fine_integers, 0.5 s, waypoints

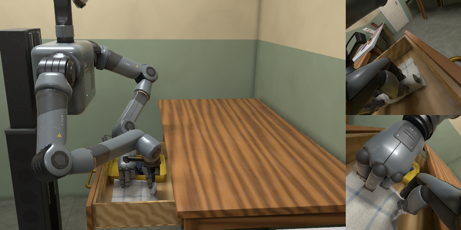R 358 -80 725, 6 0 -100, 4 100 1, 0, tips 17 34 123, 24 52 125, 6 48 125, -14 43 56. L 257 -87 727, 2 -2 -100, -11 99 -2, 0, tips 16 -34 124, 24 -50 125, 6 -48 125, -14 -43 56. Base. Camera 382 -1313 1376, 5 96 -29, 100 -5 1
35840,-8009,72454,553,30798,82,0,1731,3427,12345,2391,5199,12481,560,4805,12469,-1356,4277,5612,25740,-8679,72733,-1727,31226,-315,0,1613,-3365,12385,2375,-5018,12454,560,-4825,12506,-1354,-4261,5625,0,0,0

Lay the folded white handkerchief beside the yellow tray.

35660,-4100,69500,564,30766,111,0,2124,6555,10893,2283,3610,11676,560,3269,11510,-1338,4214,5666,25669,-4703,69583,-1735,31228,-288,0,2110,-6754,10884,2277,-3440,11728,560,-3220,11511,-1339,-4231,5669,-1,-1,3
